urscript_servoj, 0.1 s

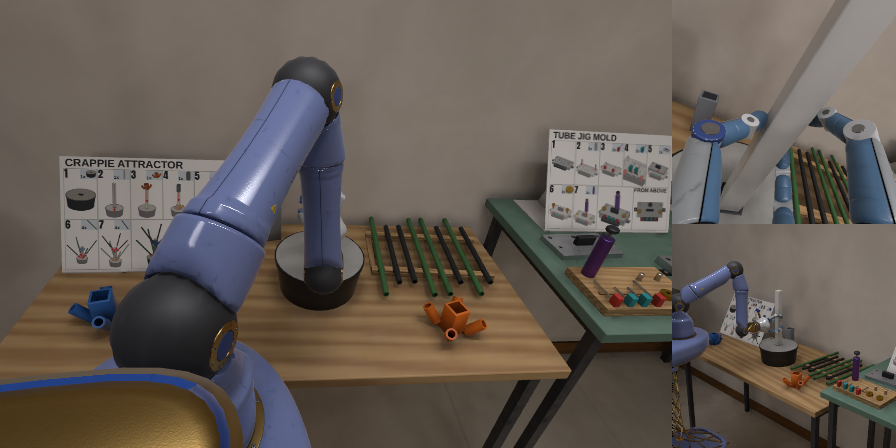R joints 30 56 -8 127 157 95 -85, 563 -245 248, 98 -19 1, -19 -98 1, 45, tips 0 -28 147, 27 15 146, -29 15 146. Torso joints 569. Base. Camera -218 -76 704, 82 -21 -53, -19 -98 8
servoj([0.5184, 0.9700, -0.1370, 2.2113, 2.7411, 1.6536, -1.4894])
rq_move(174)
set_thumb([0.000, -0.028, 0.147])
set_index([0.027, 0.015, 0.146])
set_middle([-0.029, 0.015, 0.146])
set_torso([0.569])
set_base([0.000, 0.000, 0.0000])

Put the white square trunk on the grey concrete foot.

servoj([0.5831, 1.0356, -0.0714, 2.1744, 2.7138, 1.6620, -1.5501])
rq_move(201)
set_thumb([0.000, -0.011, 0.141])
set_index([0.023, 0.005, 0.144])
set_middle([-0.023, 0.004, 0.143])
